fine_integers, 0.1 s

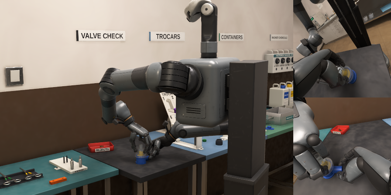R 429 -149 18, 12 72 -69, 91 -36 -21, 7, tips 17 30 124, 25 61 125, 6 45 63, -14 42 56. L 439 -93 69, 0 -1 -100, 94 34 0, 32, tips 16 -22 123, 26 -71 125, 6 -72 124, -14 -43 56. Base. Camera -494 1283 574, 54 -83 -15, -84 -54 -1
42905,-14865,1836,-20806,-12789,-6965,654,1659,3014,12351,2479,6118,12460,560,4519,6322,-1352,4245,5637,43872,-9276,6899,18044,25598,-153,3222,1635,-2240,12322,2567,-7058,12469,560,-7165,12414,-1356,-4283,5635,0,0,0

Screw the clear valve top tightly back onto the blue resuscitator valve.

42911,-14774,1806,-20813,-12799,-6959,0,1971,4765,11840,2385,4480,11844,560,4497,6383,-1337,4212,5690,43699,-9199,6927,11245,29299,-164,3540,1640,-2079,12322,2553,-7208,12458,560,-7291,12409,-1348,-4292,5637,-2,0,-1
